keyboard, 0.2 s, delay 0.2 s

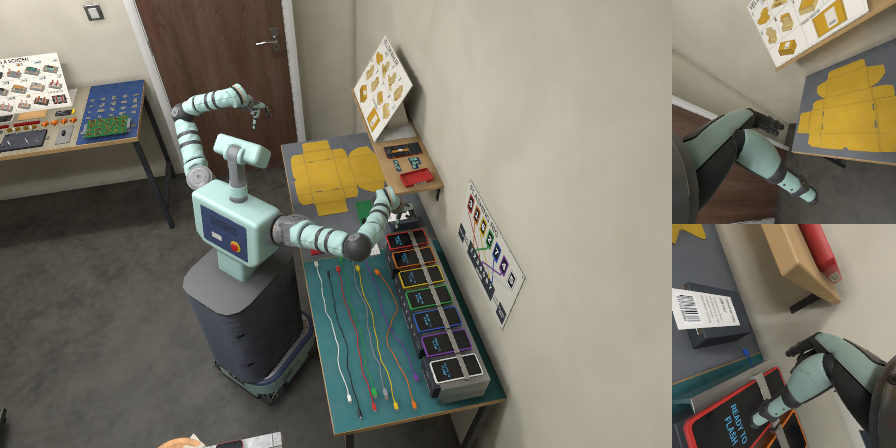R 230 1437 1290, 10 99 -14, 82 0 57, 60, tips 12 -10 103, 13 88 104, 5 37 66. L -354 1228 1685, 0 100 0, -56 0 -83, 81, tips 13 10 103, 18 -89 104, 3 -90 105. Base. Camera 1635, -3 75 67, 100 3 0

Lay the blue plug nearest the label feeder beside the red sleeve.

R> d3 f4 w5 i1 x15 thumb 1 8 -3 index 0 -10 -7
